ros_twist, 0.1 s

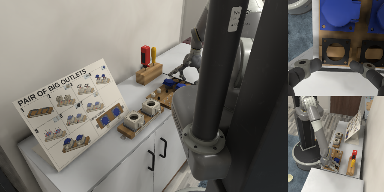R 680 -41 32, -8 7 -99, 70 71 0, 55, tips 0 -41 164, 30 125 157, 0 38 166, -30 125 157. Base. Camera -335 336 674, 81 -8 -58, -10 -99 -1

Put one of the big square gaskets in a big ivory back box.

twist: {linear: {x: 0.001, y: -0.001, z: -0.035}, angular: {x: 0.00, y: 0.00, z: 0.00}}
gripper: {position: 0.054}
thumb: {thumb_x: 0.000, thumb_y: 0.016, thumb_z: -0.011}
index: {index_x: 0.000, index_y: 0.000, index_z: 0.000}
middle: {middle_x: 0.000, middle_y: -0.022, middle_z: -0.030}
ring: {ring_x: 0.000, ring_y: 0.000, ring_z: 0.000}
cmd_vel: {linear: {x: 0.000, y: 0.000}, angular: {z: 0.00}}
